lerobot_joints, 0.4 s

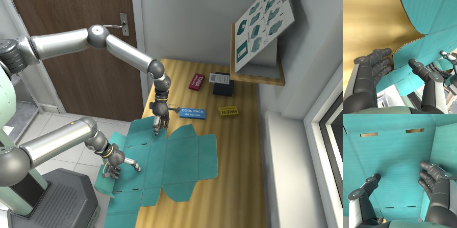R joints 97 -5 -119 84 -59 -16 -12, 576 87 833, 42 5 -91, -88 -20 -42, 88, tips 0 -54 145, 23 52 146, 0 52 146, -23 52 146. L joints 93 44 -115 62 -55 38 -157, 648 315 867, 6 -49 -87, -7 -87 48, 38, tips 0 29 145, 23 -27 146, 0 -27 146, -23 -27 146. Torso joints 709. Base. Camera 888 -352 1810, -17 63 -76, 96 27 1
{"right_j1.pos": 96.8, "right_j2.pos": -5.5, "right_j3.pos": -118.9, "right_j4.pos": 84.4, "right_j5.pos": -58.6, "right_j6.pos": -15.5, "right_j7.pos": -11.6, "right_grip.pos": 70, "right_thumb_x.pos": 0.0, "right_thumb_y.pos": -54.0, "right_thumb_z.pos": 145.0, "right_index_x.pos": 23.0, "right_index_y.pos": 52.3, "right_index_z.pos": 146.4, "right_middle_x.pos": 0.0, "right_middle_y.pos": 52.0, "right_middle_z.pos": 146.5, "right_ring_x.pos": -23.0, "right_ring_y.pos": 51.7, "right_ring_z.pos": 146.5, "left_j1.pos": 93.4, "left_j2.pos": 44.3, "left_j3.pos": -115.0, "left_j4.pos": 61.8, "left_j5.pos": -54.7, "left_j6.pos": 38.2, "left_j7.pos": -156.9, "left_grip.pos": 31, "left_thumb_x.pos": 0.0, "left_thumb_y.pos": 28.7, "left_thumb_z.pos": 144.7, "left_index_x.pos": 23.0, "left_index_y.pos": -27.2, "left_index_z.pos": 146.4, "left_middle_x.pos": 0.0, "left_middle_y.pos": -27.5, "left_middle_z.pos": 146.4, "left_ring_x.pos": -23.0, "left_ring_y.pos": -27.0, "left_ring_z.pos": 146.5, "t1.pos": 709.4, "forward.pos": 0.0, "left.pos": 0.0, "turn_left.pos": 0.0}

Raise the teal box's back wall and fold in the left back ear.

{"right_j1.pos": 96.1, "right_j2.pos": -5.9, "right_j3.pos": -119.9, "right_j4.pos": 84.1, "right_j5.pos": -57.7, "right_j6.pos": -17.4, "right_j7.pos": -11.4, "right_grip.pos": 69, "right_thumb_x.pos": 0.0, "right_thumb_y.pos": -52.0, "right_thumb_z.pos": 145.0, "right_index_x.pos": 23.0, "right_index_y.pos": 51.4, "right_index_z.pos": 147.0, "right_middle_x.pos": 0.0, "right_middle_y.pos": 52.5, "right_middle_z.pos": 147.3, "right_ring_x.pos": -23.0, "right_ring_y.pos": 54.7, "right_ring_z.pos": 147.5, "left_j1.pos": 94.6, "left_j2.pos": 43.3, "left_j3.pos": -113.8, "left_j4.pos": 64.9, "left_j5.pos": -55.8, "left_j6.pos": 35.1, "left_j7.pos": -153.7, "left_grip.pos": 20, "left_thumb_x.pos": 0.0, "left_thumb_y.pos": 22.6, "left_thumb_z.pos": 144.6, "left_index_x.pos": 23.0, "left_index_y.pos": -19.6, "left_index_z.pos": 146.4, "left_middle_x.pos": 0.0, "left_middle_y.pos": -19.9, "left_middle_z.pos": 146.4, "left_ring_x.pos": -23.0, "left_ring_y.pos": -26.1, "left_ring_z.pos": 146.6, "t1.pos": 708.7, "forward.pos": 0.0, "left.pos": 0.0, "turn_left.pos": 0.0}
